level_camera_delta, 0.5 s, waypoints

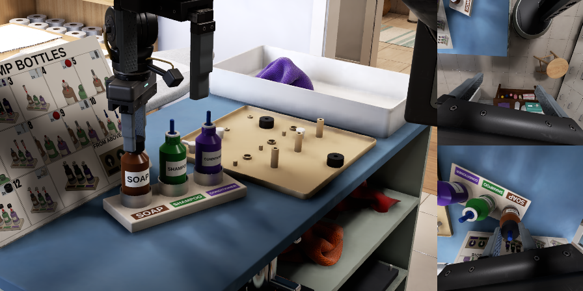R -138 501 1152, 0 100 0, -28 0 -96, 35. L -57 245 751, 0 100 0, 71 0 -71, 110. Base. Camera 650, 1 40 91, 100 -3 0

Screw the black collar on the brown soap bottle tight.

R499501500500482500511 L500500500 B500500500
